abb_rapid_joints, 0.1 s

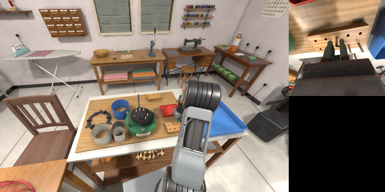R joints 35 34 107 0 39 -26, 426 -256 86, 0 -1 -100, -14 -99 1, 18. Torso joints 506. Base. Camera 21 140 744, 73 -24 -64, -31 -95 0
MoveAbsJ [34.9,33.8,106.8,-0.4,39.1,-26.2], vmax, fine, tool0;
g_MoveTo 17.6;
Set_torso [506.5];
Set_base [0.0,0.0,0.0];

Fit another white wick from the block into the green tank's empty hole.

MoveAbsJ [34.9,33.9,106.8,-0.4,39.1,-26.2], vmax, fine, tool0;
g_MoveTo 0.0;
